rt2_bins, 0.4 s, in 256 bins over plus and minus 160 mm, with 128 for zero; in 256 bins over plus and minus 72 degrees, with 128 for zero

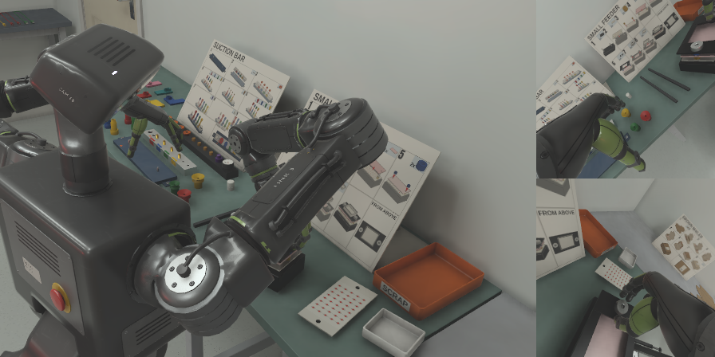R 396 -84 910, 0 0 -100, 0 -100 0, 33, tips 15 22 124, 24 71 126, 6 71 126, -10 40 66, -21 39 60. L 384 331 961, 1 0 -100, -91 42 0, 96, tips 15 12 123, 21 -106 124, 4 -106 125, -13 -107 122, -28 -104 102. Base. Camera -315 -624 1563, 66 56 -50, 67 -74 5

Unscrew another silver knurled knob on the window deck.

0 128 128 128 128 128 130 195 128 131 129 128 122 128 128 123 128 128 128 128 128 128 128 128 128 128 128 128 128 0 128 128 128 128 128 128 128 128 128 128 128 128 128 128 128 128 128 128
